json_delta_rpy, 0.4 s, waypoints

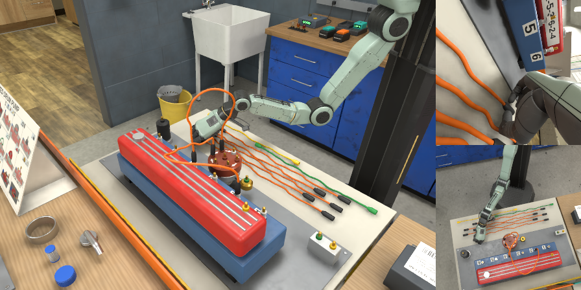R 768 -120 804, 21 -51 -83, 92 38 0, 11, tips 22 35 128, 23 77 131, 8 53 89, -14 48 80. Base. Camera 982 1008 1618, -20 -78 -59, -97 25 -1

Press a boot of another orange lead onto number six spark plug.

{"arm": {"position": {"x": -1.7, "y": -1.2, "z": -4.3}, "rotation": {"roll": -0.1, "pitch": 0.0, "yaw": -0.7}, "grip": 0.07, "thumb": {"thumb_x": 1.0, "thumb_y": 0.1, "thumb_z": 0.0}, "index": {"index_x": 0.4, "index_y": -7.6, "index_z": -0.2}, "middle": {"middle_x": 0.0, "middle_y": 0.1, "middle_z": 0.2}, "ring": {"ring_x": 0.0, "ring_y": 0.0, "ring_z": 0.1}}, "base": {"forward": -0.1, "left": 0.0, "turn_left": 0.0}}
